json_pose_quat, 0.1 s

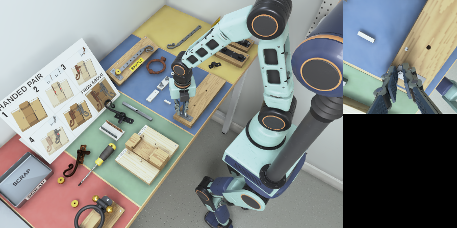R 361 98 43, 0 0 -100, -63 -78 0, 13. Base. Camera -68 633 1045, 37 -41 -83, -74 -67 -1
{"arm": {"position": [0.361, 0.098, 0.043], "rotation": [0.001, -0.943, 0.333, 0.002], "gripper": 0.013}, "base": [0.000, 0.000, 0.000]}

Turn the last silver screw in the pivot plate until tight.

{"arm": {"position": [0.362, 0.100, 0.042], "rotation": [0.001, -0.988, 0.152, 0.002], "gripper": 0.022}}
